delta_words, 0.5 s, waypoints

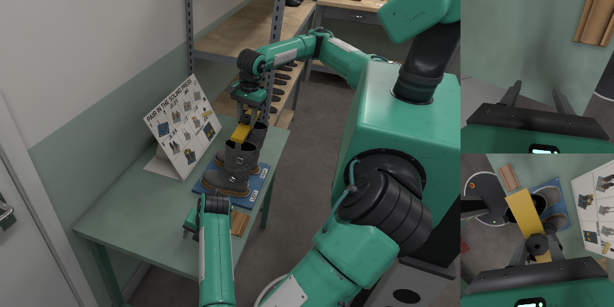R 83 604 942, 0 100 0, -85 0 53, 42. L -67 830 597, -25 95 18, 91 30 -30, 67. Base. Camera 906, 3 63 78, 100 -4 0

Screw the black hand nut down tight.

R right 1 cw 60 close 10 L right 0 B500500500
